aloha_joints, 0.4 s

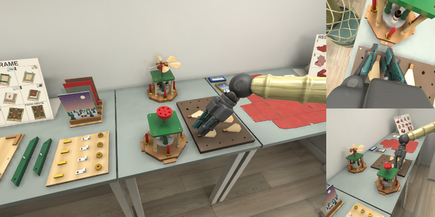R joints 113 48 62 118 -51 -54 -62, 601 -64 74, -22 50 -84, 92 39 0, 24. Torso joints 538. Camera 133 14 575, 74 13 -66, 17 -99 0
[1.972, 0.829, 1.081, 2.051, -0.884, -0.947, -1.080, 0.21, 0.538]

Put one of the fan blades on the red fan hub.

[1.971, 0.828, 1.077, 2.053, -0.889, -0.943, -1.078, 0.21, 0.538]
